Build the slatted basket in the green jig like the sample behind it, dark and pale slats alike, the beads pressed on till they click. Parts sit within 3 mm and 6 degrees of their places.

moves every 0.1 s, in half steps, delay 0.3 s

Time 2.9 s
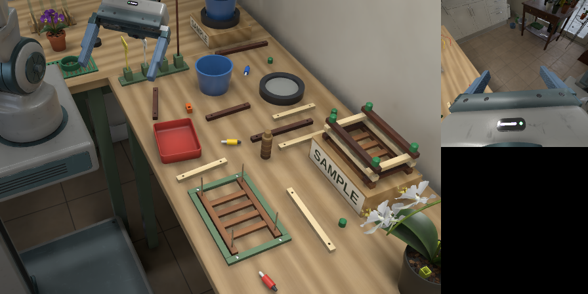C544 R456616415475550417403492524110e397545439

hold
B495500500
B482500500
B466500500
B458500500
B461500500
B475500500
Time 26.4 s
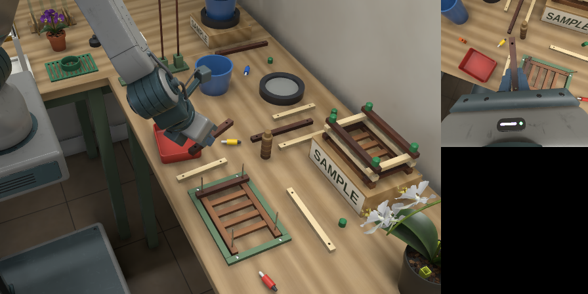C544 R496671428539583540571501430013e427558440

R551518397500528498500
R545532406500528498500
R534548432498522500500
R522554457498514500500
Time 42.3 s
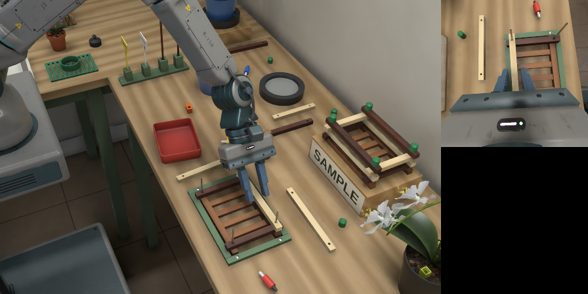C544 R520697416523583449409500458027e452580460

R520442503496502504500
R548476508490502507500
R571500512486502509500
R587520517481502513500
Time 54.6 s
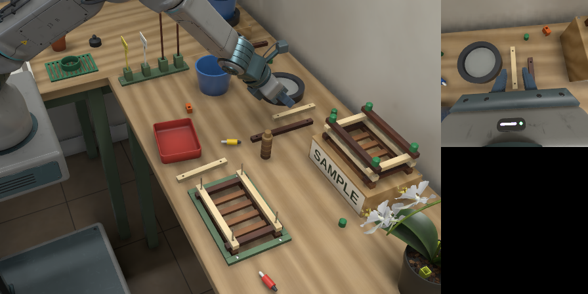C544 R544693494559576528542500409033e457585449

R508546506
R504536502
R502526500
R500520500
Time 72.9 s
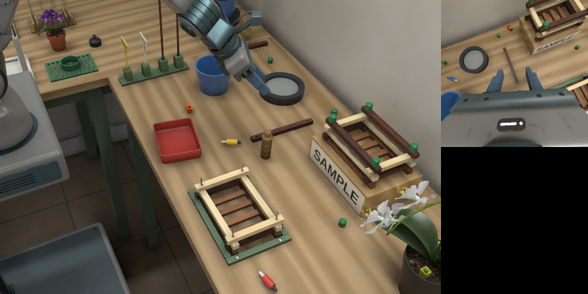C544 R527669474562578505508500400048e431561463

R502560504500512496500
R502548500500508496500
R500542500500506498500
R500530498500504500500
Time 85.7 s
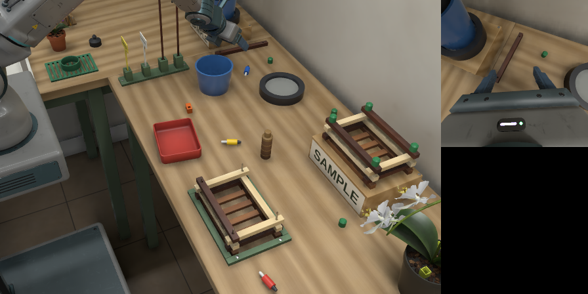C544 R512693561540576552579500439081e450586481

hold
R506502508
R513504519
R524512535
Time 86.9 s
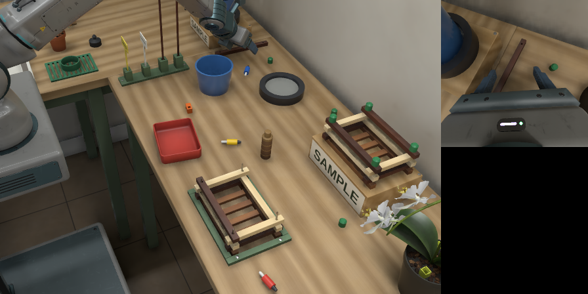C544 R520704572540576552579500439081e452599494

R500504500
hold
hold
R500500500500500500460
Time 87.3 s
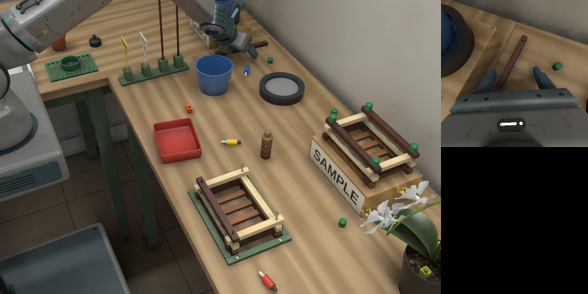C544 R520706572540576552579500439081e453602494

R500500500500500500460
R500500498500500500460
R500500498500500500460
hold
hold
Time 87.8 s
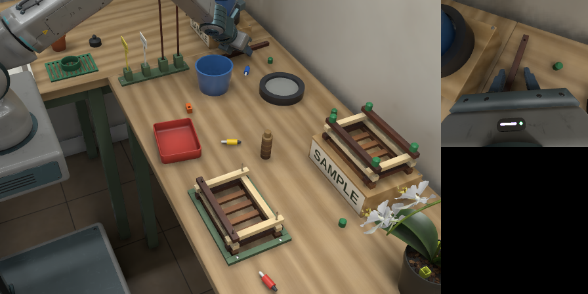C544 R520706572540576552579500439040e453602494

hold
hold
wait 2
R500486500
R502470498502502498500
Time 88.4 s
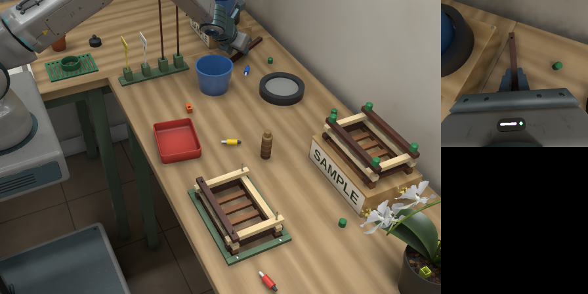C544 R520706572540576552579500439013e453602494

R511452485506506496500
R524444467510512495500
R537434446513518491500
R542430430513522489500
R542430418513528489500e510462414
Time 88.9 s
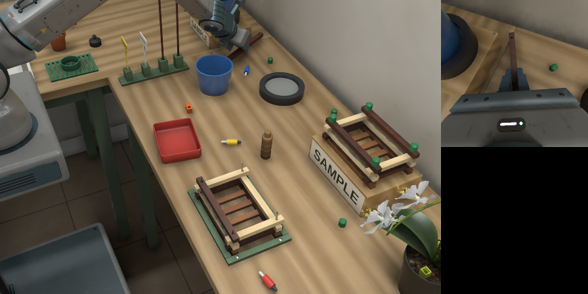C544 R521700570542574553578500437013e454597488

R543434412511532491500
R537438410511536489500
R535442408509536488500
R531446403509536486500
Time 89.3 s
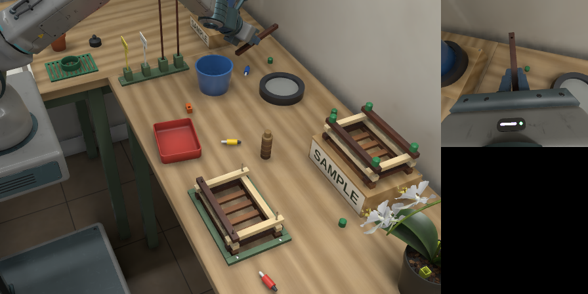C544 R529686556556566550566501425013e456589471

R527450401507536486500
R521456399507538484500
R517462397505538484500
R511470394503538486500
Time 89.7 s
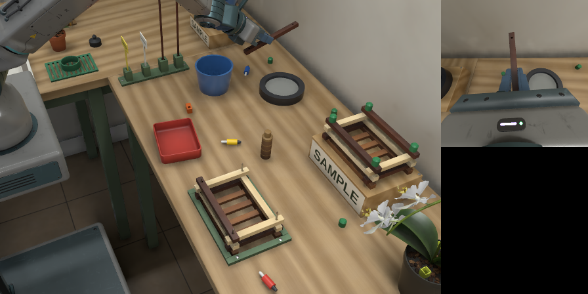C544 R536675537573557538545501411013e453582461

R506474390503538488500
R498480386500540492500
R494486386500540496500e481478481
R488492385500540500500
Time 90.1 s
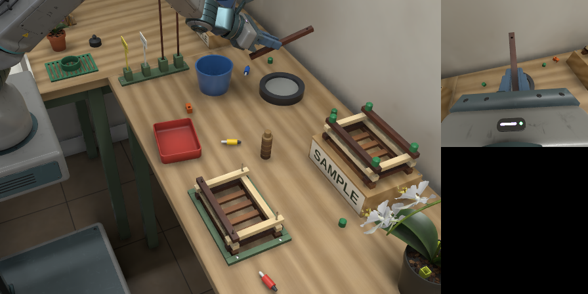C544 R539667516585549518520501402013e449576455

R482498383500540504500
R478502385500540508500
R476506391499538512500
R473508394501538514500
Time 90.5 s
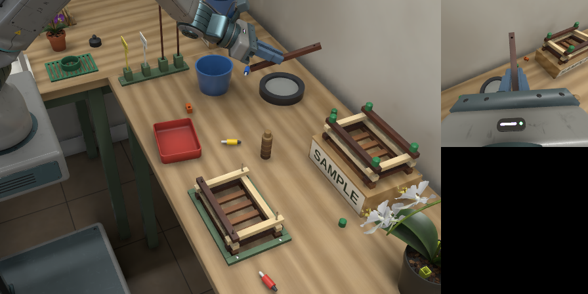C544 R537665493588546494493501400013e445572452

R471510396503536516500
R471512400505536516500e485488475
R471512404507536516500e489492473
R469514406507538514500e491494474
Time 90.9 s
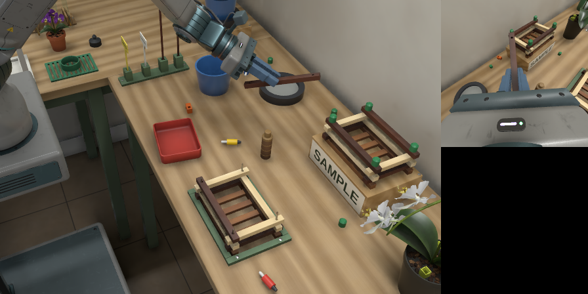C544 R532666471580553472467499406013e441568449

R469514408507538512500
R469518410507538510500
R472518412508538508500
R472522414508538508500
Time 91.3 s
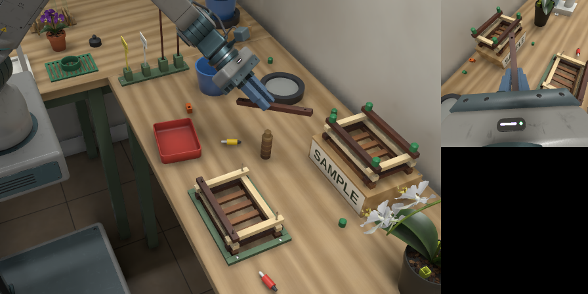C544 R526668451564563456444499417013e439566443

R476528417508538508500
R482538419508536506500
R490544425508532504500
R497542444508526502500
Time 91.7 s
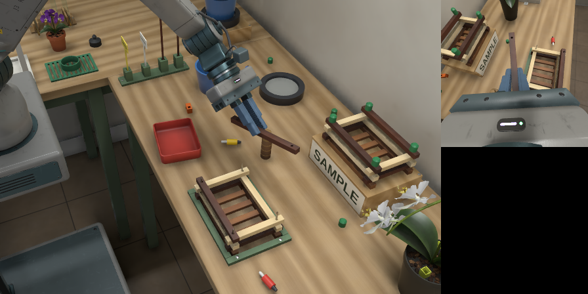C544 R520672434547569445424499435013e440567439

R502536462508520502500e523528473
R505528480506514502500
R505520488506510502500
R504512494
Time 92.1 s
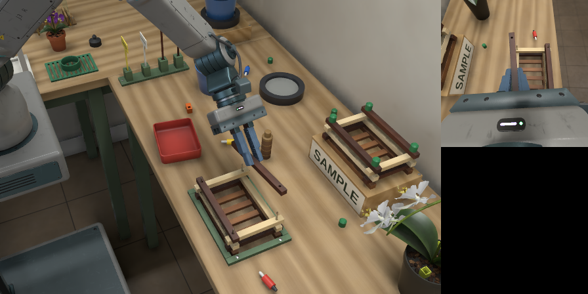C544 R518681421532573440412499452013e445573434

R502508496502502500500
hold
hold
hold
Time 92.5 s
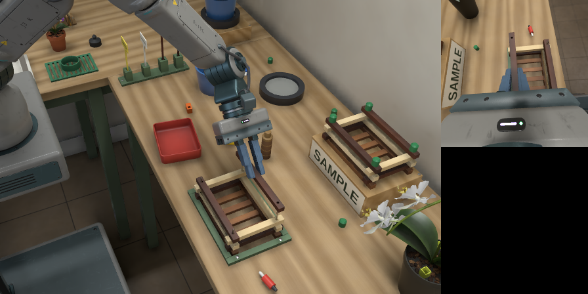C544 R519685418528576441410500457013e447575432

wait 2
R500502502
R500504502
R500506502
R500508502500502500500
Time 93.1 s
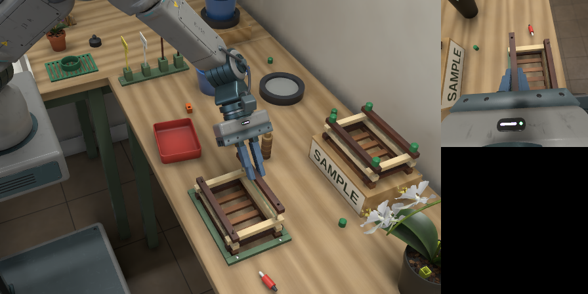C544 R519685418528576441409500457013e447575432

R500510504
R500512502
R500512500
R500512500
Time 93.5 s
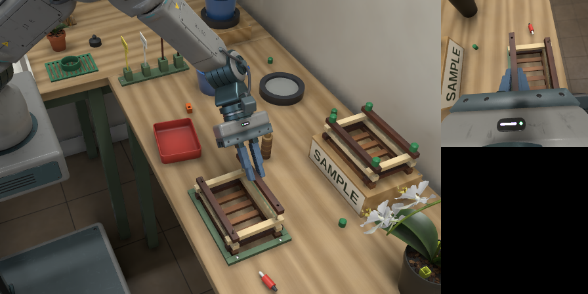C544 R519687419527576441409500458013e448577432

R500510500
R500508500
hold
hold
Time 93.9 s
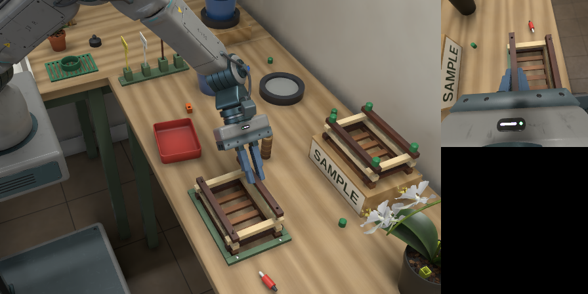C544 R519689419527576441409500458013e449578433

hold
R500510500
R500520500
R500524502
R500518502
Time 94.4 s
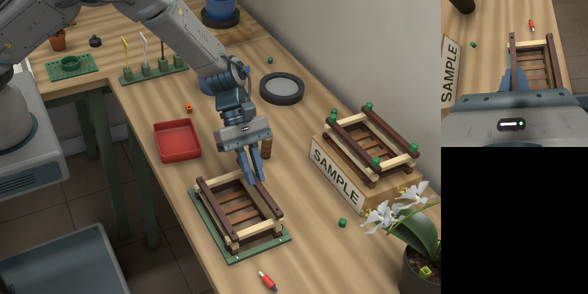C544 R519690419527576441409500458013e450579433

R500512500
R500506500
hold
R498500500500498500520
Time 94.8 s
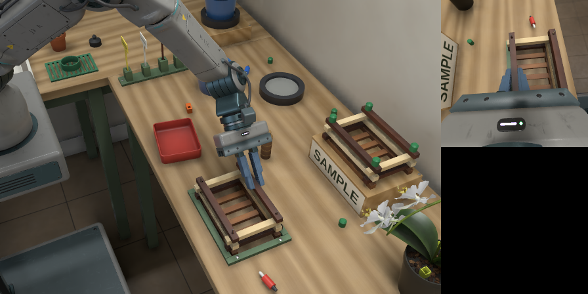C544 R519694419527576441409500458013e452581433

hold
hold
hold
hold
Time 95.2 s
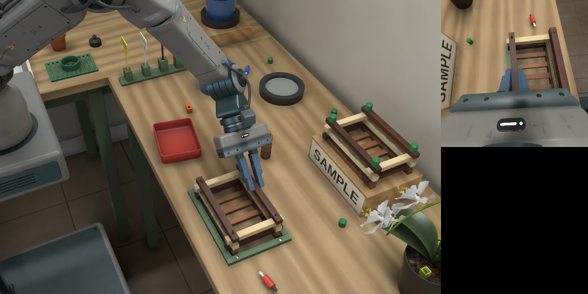C544 R519694419528576441409500458026e452581433

hold
R500486500
R502468500
R502448500
R508440496500498500500e472470495
R533450488498490498500e485486489
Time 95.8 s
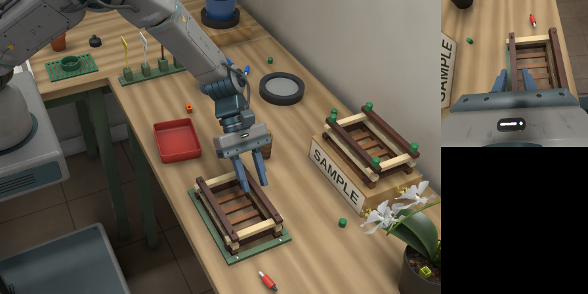C544 R519693419528576441409500457033e450579433

R559472479496482498500e501506484
R588492472494474498500
R604498467494468498500
R614500464494466496500
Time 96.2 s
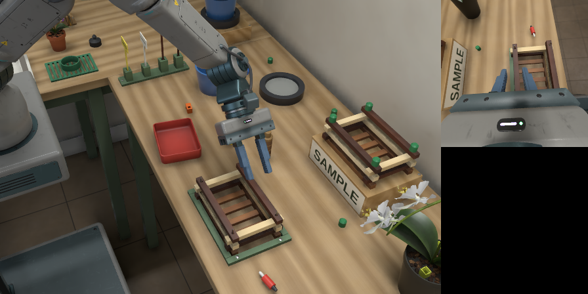C544 R523682417531575442411500454033e447576431

R614502462494464494500
R610512466494464494500
R598524471494466496500e532562470
R575536478496472496500
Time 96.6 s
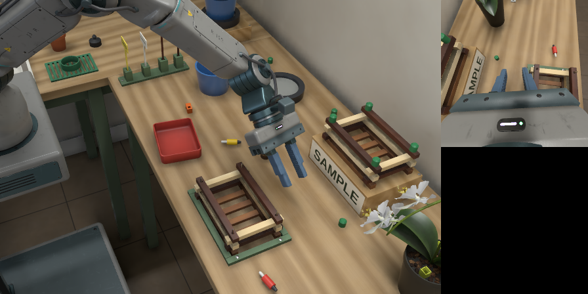C544 R544682411544572447423500436033e453584427

R553542485496478496500
R528534493498486496500
R512526499
R504516500500498498500
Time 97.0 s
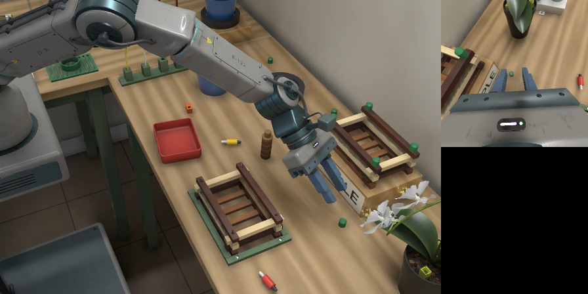C544 R562688405557570456438500421033e459596422

R502510500
R502502502500498500500
R500500500
hold
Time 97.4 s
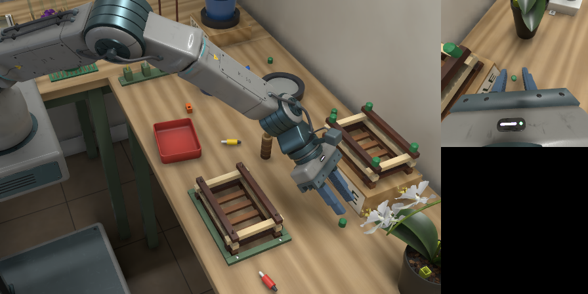C544 R565692405560568458442500419033e460599422

hold
R502510500
R506522500
R508540500
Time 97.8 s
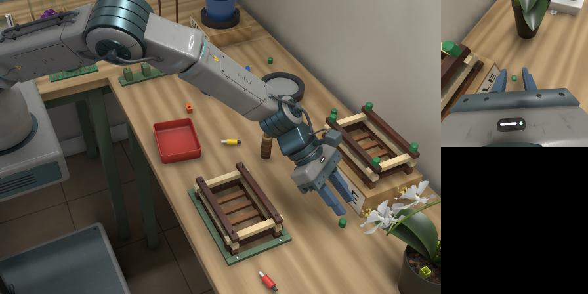C544 R565693405560568458443500418033e460599422

R510550501
R506546500
R504536500
R500526500
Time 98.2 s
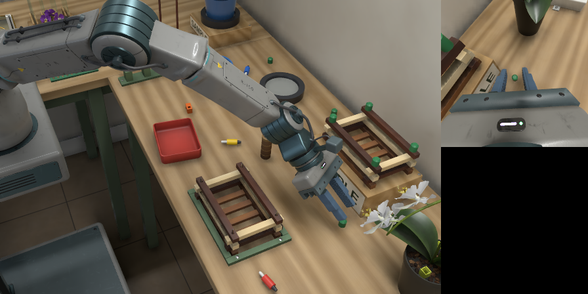C544 R566699405560569458443500418033e463604423

R500520500e504516494
hold
R500504500
hold
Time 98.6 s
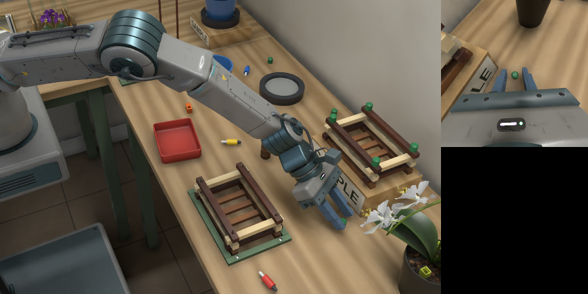C544 R567706405560568458443500418033e464609423

hold
R500500500500500500467
hold
hold
hold
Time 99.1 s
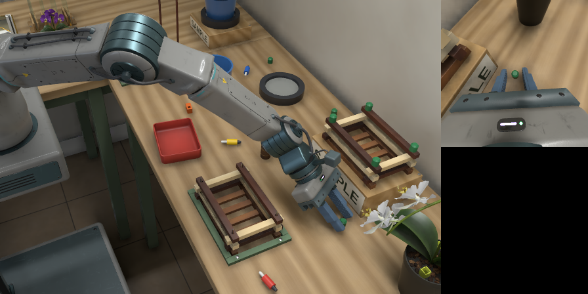C544 R567706405560568458443500418033e464609422

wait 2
R500484498
R496466500
R486438507500504500500
R469422518500508500500
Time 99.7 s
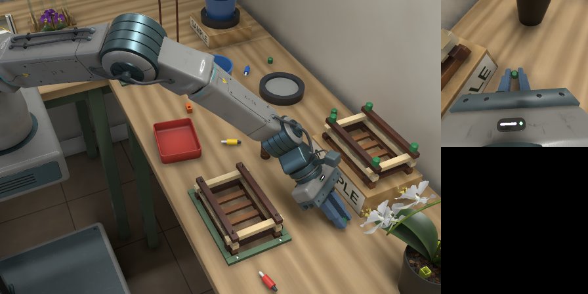C544 R567706405560569458443500418015e464609422

R452412530500512500500e463416514
R434416537500514500500e457414518
R420430544500516500500e455418524
R411448551500516500500e456424532
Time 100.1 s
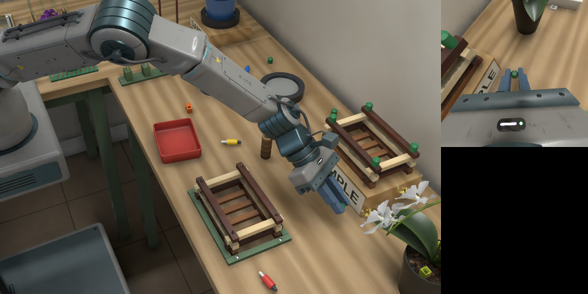C544 R562691408558568456439500421015e459596424

R405470557500518502500e462436534
R401488561500518502500e468448536
R399498563502516500500e470458537
R397500563502516500500e472462537
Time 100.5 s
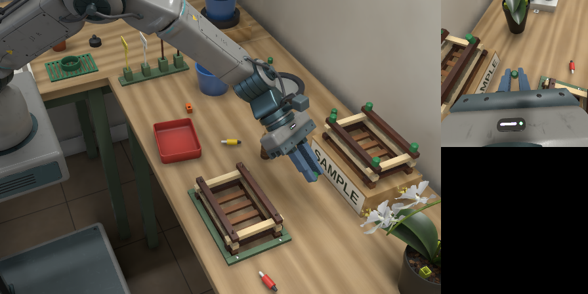C544 R544679417553568449431500428015e450580430

R397502561500516502500e476468535
R401504559500516502500
R413514552500514500500
R432520543500512500500
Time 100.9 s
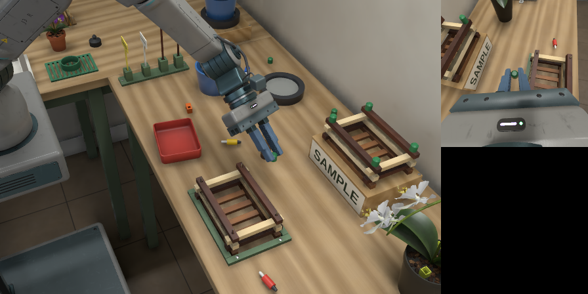C544 R524679429547568444423500436015e444572437

R459526526
R481522511502504502500
R494516502
R498510500
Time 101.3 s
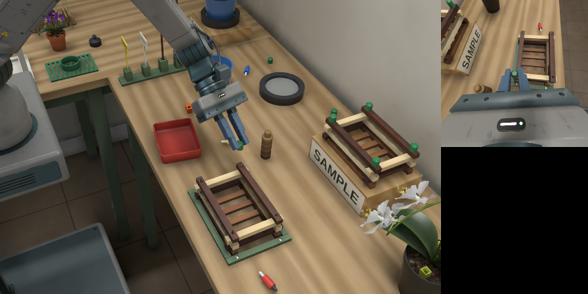C544 R510682438543568440419500442015e443570443

hold
hold
hold
hold
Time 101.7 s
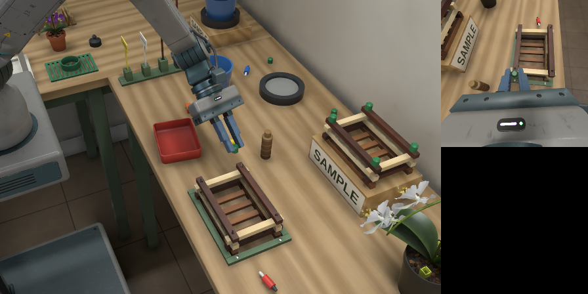C544 R509684438542569440418500443015e444571443

hold
R504500494
R509502488
R513504481
R515506477
R513506479
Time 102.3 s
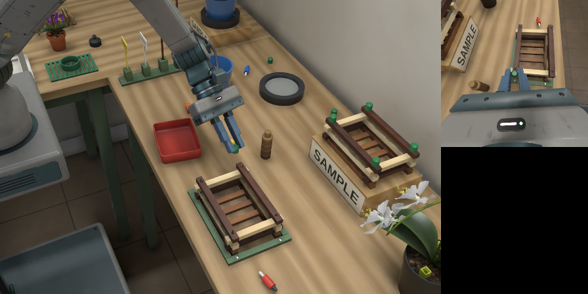C544 R510684437542569440418500443015e445571442

R511508483
R507510488
R504512492
R502512498
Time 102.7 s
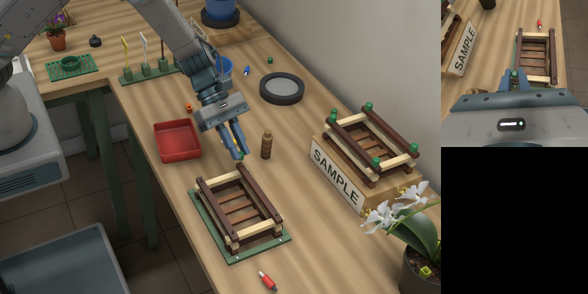C544 R512686433542569441418500443015e446573441

R500512500
R500510500
R500508500
hold
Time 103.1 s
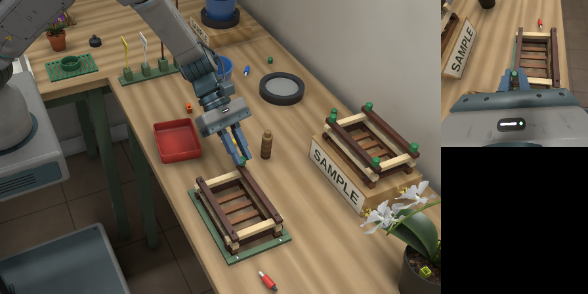C544 R513688432542569440418500443015e447574440

hold
hold
R500508500e506508494
R500514500e510512495
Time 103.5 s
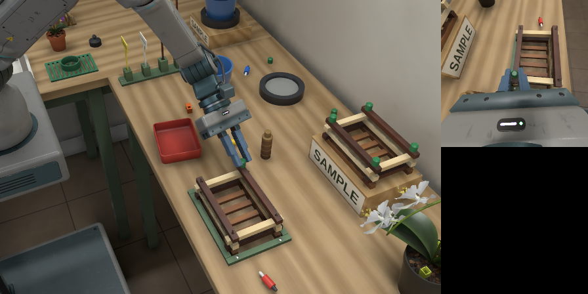C544 R513689432542569440418500443015e448575440

R500518500e512514497
R498518500500500500500
R498522500
R498526500
hold
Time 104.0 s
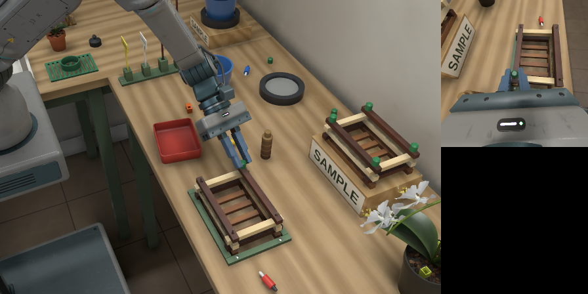C544 R513690432542568440418500443015e449577440

hold
R500516500
R500508500
R500500500
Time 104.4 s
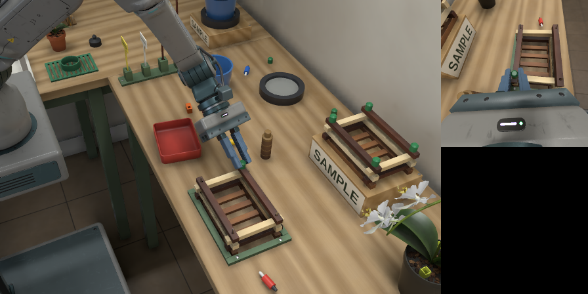C544 R513691432543566439418501443015e450577440

R500496500
R500492500
R498492500
R498494500
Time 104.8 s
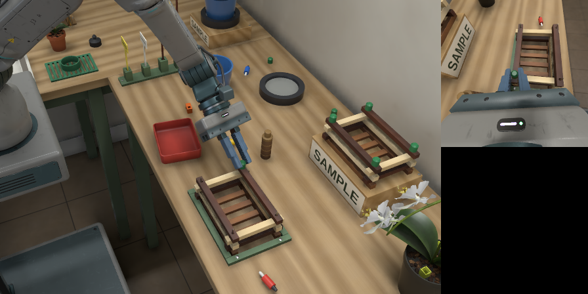C544 R513690432542568440418500443015e449576440

hold
hold
R500498500
hold
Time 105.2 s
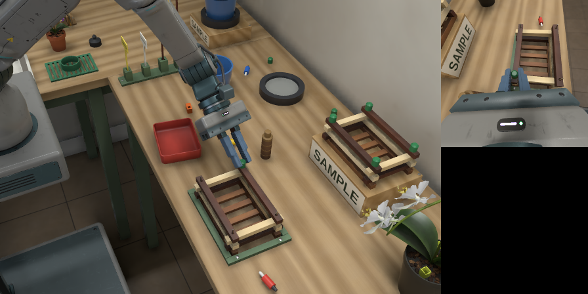C544 R513690432542569441418500443015e448575440

hold
R500502500
R500504500
R500504500
R500502500500500500519
hold
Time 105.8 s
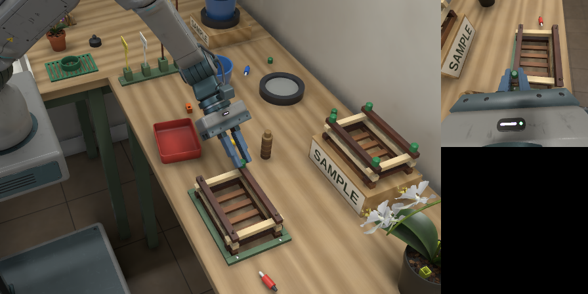C544 R513690432542569440418500443015e449576440

hold
hold
hold
hold
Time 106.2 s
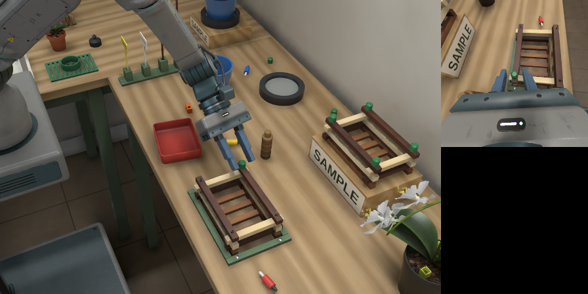C544 R513690432542569440418500443034e449576440

R498488500
R500470502
R504448504500492500500
R510436509498482500500
R519438519498472500500e456460492
R531450530500466500500
R540468538500462500500
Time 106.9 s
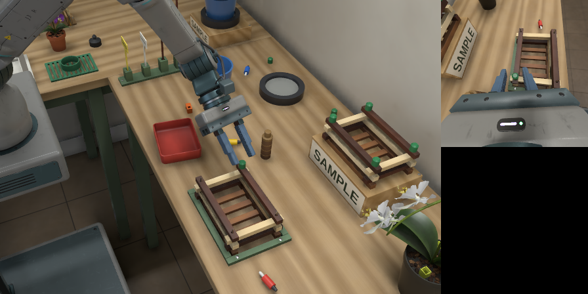C544 R514683433544569442420500440034e443570440

R548480545500460500500
R549490551500460500500
R549494551500460500500
R548498549500460500500
